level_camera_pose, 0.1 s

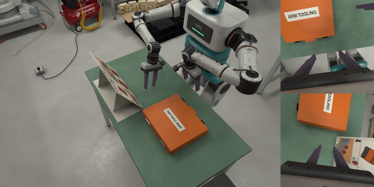R 8 977 866, -12 95 -29, -85 -26 -47, 50. L 258 905 813, 19 98 11, -48 0 88, 100. Base. Camera 1087, -4 77 64, 100 5 0
R502744467488595471415474453050 L564726453519598511452500588100 B500500500

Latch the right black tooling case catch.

done
